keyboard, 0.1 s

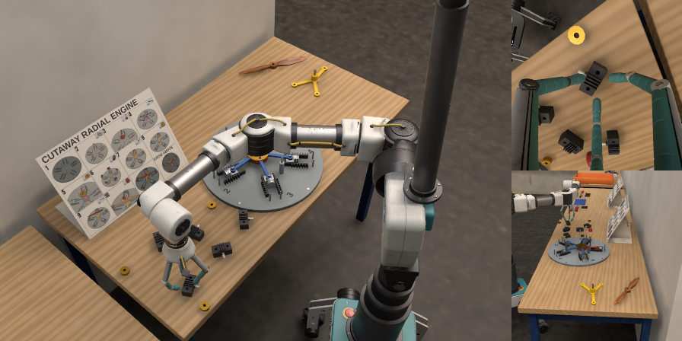R -206 1299 719, 0 100 0, -98 0 20, 44, tips 0 -28 200, 25 14 200, -24 14 200. Base. Camera 1346, 0 76 65, 100 1 0

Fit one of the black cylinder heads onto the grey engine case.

> f2 x1
